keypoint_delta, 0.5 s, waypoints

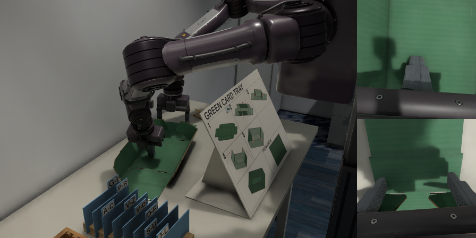R -23 577 1174, 0 100 0, 97 0 -23, 90. L -95 596 1016, 12 91 39, 96 0 -29, 0. Base. Camera 614, 0 42 91, 100 1 0

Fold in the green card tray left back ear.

R490433461540499468445499485 L494431496557514442420514479 B500500500
